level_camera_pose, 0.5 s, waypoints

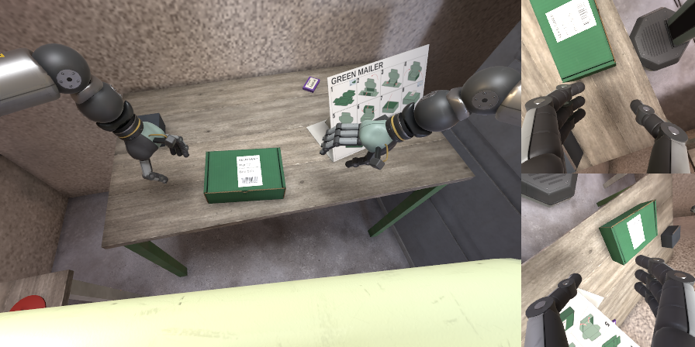R 210 520 381, -56 81 16, -78 -58 23, 80, tips 0 -49 145, 23 48 147, 0 48 147, -23 48 146. L -243 546 363, 27 96 3, -33 12 -94, 68, tips 0 43 145, 23 -42 147, 0 -42 147, -23 -42 147. Base. Head -6 58. Camera 1540, 0 85 52, 100 0 0
R552630345444581516422442523080t500500500i500500500m500500500r500500500 L439637341527596503467512406068t500500500i500500500m500500500r500500500 B500500500 E500500

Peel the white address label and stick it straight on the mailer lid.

R553630345444581516422442523080 L440637341526596502467511406080t500506500i500495500m500495500r500494500 E499500
